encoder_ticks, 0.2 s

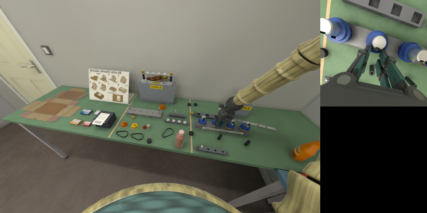R joints 144 29 -11 118 -55 -16 -141, 633 -469 961, 18 -4 -98, -24 -97 0, 26. Torso joints 718. Base. Camera 136 -5 1575, 76 -4 -65, -5 -100 0
3690,2374,1922,3391,1420,1865,439,26,718,0,0,2048

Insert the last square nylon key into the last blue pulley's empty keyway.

3691,2373,1922,3392,1421,1865,440,26,718,0,0,2048
